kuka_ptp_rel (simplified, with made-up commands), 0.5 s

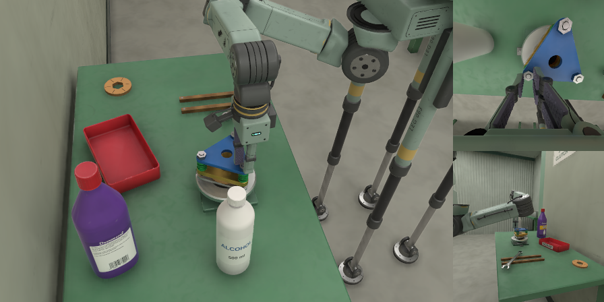R joints 29 106 -71 108 -68 102 88, 608 209 140, -1 0 -100, -7 -100 0, 17. Torso joints 512. Base. Camera 847 765 816, -22 -64 -73, -95 31 2

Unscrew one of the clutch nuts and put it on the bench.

PTP_REL {A1 0.55, A2 -0.50, A3 0.41, A4 0.12, A5 -0.40, A6 0.43, A7 -56.85}
GRIP(0.3)
